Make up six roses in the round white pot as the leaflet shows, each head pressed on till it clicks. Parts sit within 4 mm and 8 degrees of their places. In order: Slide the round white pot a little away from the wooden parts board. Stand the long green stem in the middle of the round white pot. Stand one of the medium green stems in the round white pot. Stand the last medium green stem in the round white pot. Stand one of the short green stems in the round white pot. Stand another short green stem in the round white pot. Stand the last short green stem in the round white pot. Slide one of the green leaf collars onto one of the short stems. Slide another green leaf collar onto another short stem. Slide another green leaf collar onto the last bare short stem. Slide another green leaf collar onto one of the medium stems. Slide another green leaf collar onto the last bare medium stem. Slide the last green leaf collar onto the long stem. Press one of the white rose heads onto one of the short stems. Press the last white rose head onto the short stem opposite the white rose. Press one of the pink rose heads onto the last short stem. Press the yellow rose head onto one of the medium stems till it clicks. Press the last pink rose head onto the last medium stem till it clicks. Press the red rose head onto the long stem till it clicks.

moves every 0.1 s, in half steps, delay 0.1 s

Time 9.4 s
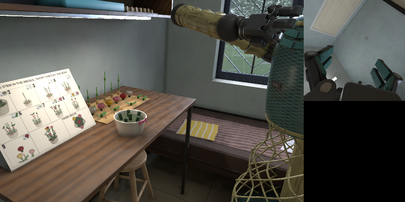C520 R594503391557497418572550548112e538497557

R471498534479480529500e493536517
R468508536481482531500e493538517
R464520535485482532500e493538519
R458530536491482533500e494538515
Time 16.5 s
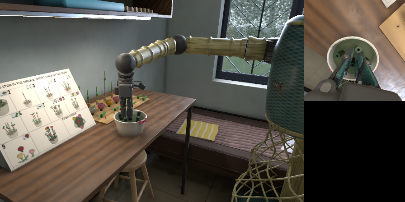C520 R474601481500600500499500600015e539533583

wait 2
R505492497
R513480492
R526478486
R538484479
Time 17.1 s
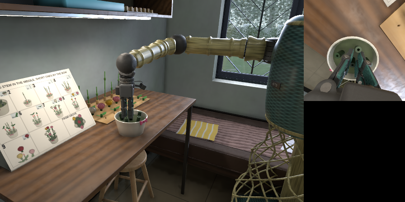C520 R477601480500600500499500600015e539532583

R533488481e500506500
R518496491e500510500
R504498499e500504500
Re500498500
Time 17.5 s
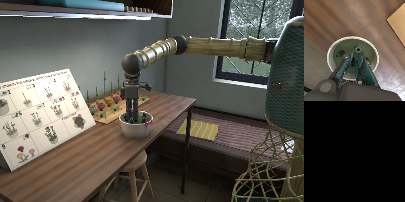C520 R481601478500600500499500600015e539534583

hold
hold
hold
R502490500
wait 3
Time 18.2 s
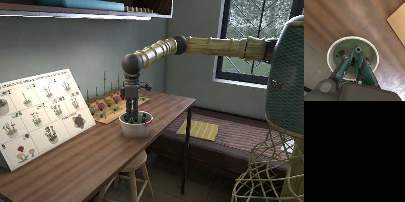C520 R481601478500600500499500600015e539534583

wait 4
R502498500500500500514
hold
hold
hold
R500500498
